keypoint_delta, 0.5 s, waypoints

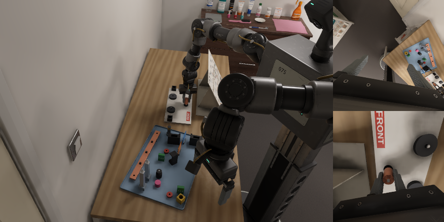R 185 1118 1392, 0 100 0, -99 0 -13, 26. L 144 614 419, 0 100 0, -46 0 89, 110. Base. Camera 1952, 3 66 75, 100 -5 0

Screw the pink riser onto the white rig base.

R501504501489501498510501501 L500500500
